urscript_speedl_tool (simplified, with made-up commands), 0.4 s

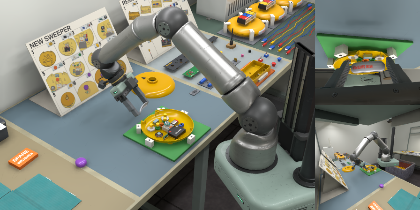R -59 1040 1460, 60 76 -25, 39 0 92, 73. Base. Camera 1112, 0 58 82, 100 0 0

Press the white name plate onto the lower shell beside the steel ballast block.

speedl(in_tool([-0.006, 0.027, 0.037, 0.43, -0.31, 0.41]), a=5)
rq_move(93)
set_base([0.000, 0.000, 0.000])
